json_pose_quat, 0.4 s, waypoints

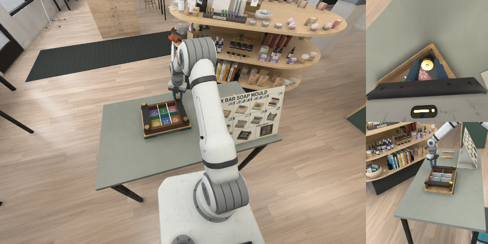R 684 47 910, 0 0 -100, -43 -90 0, 34. Base. Camera -3 137 1563, 59 -11 -80, -18 -98 0
{"arm": {"position": [0.684, 0.047, 0.910], "rotation": [0.002, -0.975, 0.222, -0.001], "gripper": 0.034}, "base": [0.000, 0.000, 0.000]}

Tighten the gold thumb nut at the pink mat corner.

{"arm": {"position": [0.684, 0.046, 0.910], "rotation": [-0.001, -0.979, 0.204, -0.001], "gripper": 0.017}}
